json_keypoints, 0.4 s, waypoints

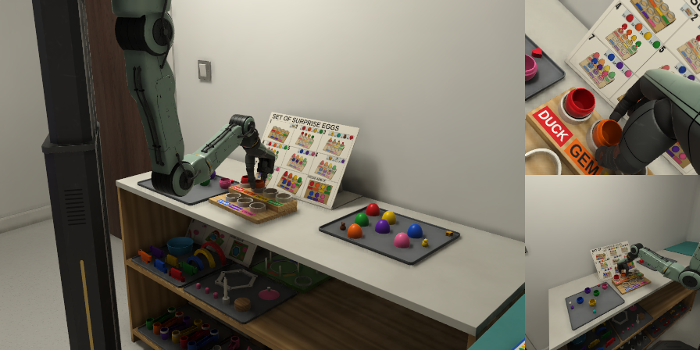R 448 372 835, 0 0 -100, 72 69 0, 26, tips 19 25 149, 19 87 150, 8 54 76, -14 51 67. Camera 45 -1455 1468, 21 93 -31, 97 -23 -1
{"arm": {"points": [448.3, 372.2, 954.8, 431.4, 356.3, 834.8, 464.8, 388.6, 834.8], "thumb": [18.8, 24.6, 148.6], "index": [19.5, 86.9, 149.8], "middle": [8.1, 53.5, 75.8], "ring": [-13.5, 51.4, 67.0]}}

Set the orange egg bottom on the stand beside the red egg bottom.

{"arm": {"points": [448.2, 372.2, 962.0, 427.2, 352.4, 842.0, 468.8, 392.5, 842.0], "thumb": [19.2, 15.4, 148.6], "index": [19.4, 96.6, 149.8], "middle": [8.1, 52.5, 81.8], "ring": [-13.5, 49.4, 73.0]}}
